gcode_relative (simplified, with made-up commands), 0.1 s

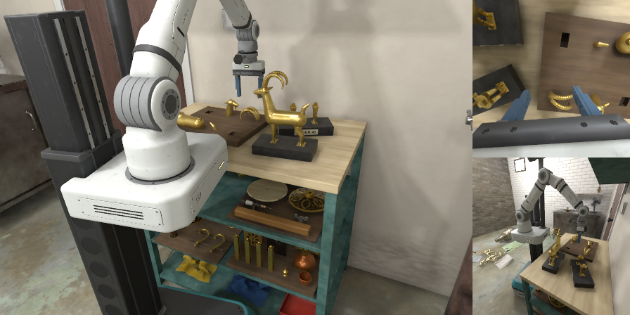R 134 560 153, 0 0 -100, -100 6 0, 74. Base. Camera 451 -588 497, -28 84 -46, 96 29 -6

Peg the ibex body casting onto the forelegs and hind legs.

G91 G1 X-14.0 Y-2.3 Z-0.5 A0.0 B-0.1 C4.1 S73.8
